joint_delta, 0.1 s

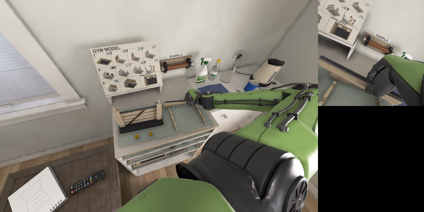R joints -39 83 110 -36 106, 432 -473 154, 26 1 -97, 85 -47 23, 8, tips 16 36 125, 24 58 125, 7 58 125, -10 43 56. Torso joints 845. Base. Head -33 52. Camera 113 -42 743, 52 -34 -79, -55 -84 0

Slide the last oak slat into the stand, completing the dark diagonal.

R609368568364360492t502511496i499494498m500495498r500500500 T498 B500500500
